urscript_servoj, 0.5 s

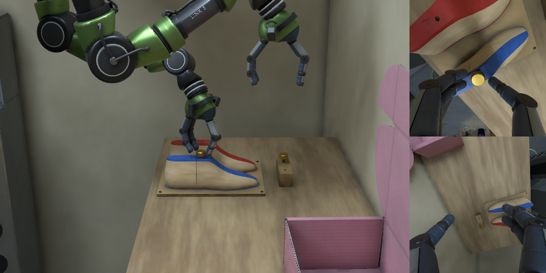R joints 7 9 113 -18 -86 -156, 542 -311 347, 0 0 -100, -81 58 0, 85, tips 0 -52 146, 12 51 147, -12 51 146. L joints -37 5 79 21 -49 146, 438 -90 117, -1 0 -100, 46 -89 -1, 37, tips 0 28 146, 12 -26 147, -12 -27 146. Torso joints 842. Base. Camera -95 -1433 669, 35 87 -34, 92 -38 -2
servoj([0.1188, 0.1579, 1.9792, -0.3155, -1.5061, -2.7210]) # right
rq_move(82) # right
set_thumb([0.000, -0.052, 0.146]) # right
set_index([0.012, 0.051, 0.147]) # right
set_middle([-0.012, 0.051, 0.146]) # right
servoj([-0.6508, 0.0950, 1.3724, 0.3721, -0.8610, 2.5515]) # left
rq_move(179) # left
set_thumb([0.000, 0.028, 0.146]) # left
set_index([0.012, -0.026, 0.147]) # left
set_middle([-0.012, -0.027, 0.146]) # left
set_torso([0.842])
set_base([0.000, 0.000, 0.0000])

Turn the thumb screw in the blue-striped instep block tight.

rq_move(83) # right
servoj([-0.6676, 0.0859, 1.3660, 0.3007, -0.7961, 2.6738]) # left
set_index([0.012, -0.027, 0.146]) # left
set_base([0.000, 0.000, 0.0003])
